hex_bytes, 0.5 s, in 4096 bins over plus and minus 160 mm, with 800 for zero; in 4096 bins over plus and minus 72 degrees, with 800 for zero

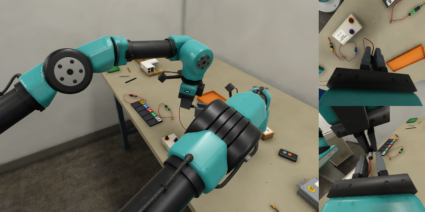R 128 467 607, -94 2 35, 35 8 93, 23. L 82 449 624, -13 99 5, 34 -1 94, 11. Camera 600, -2 59 81, 100 4 0

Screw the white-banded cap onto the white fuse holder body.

8448757FF7EF80118FC15800800800800800800FFF
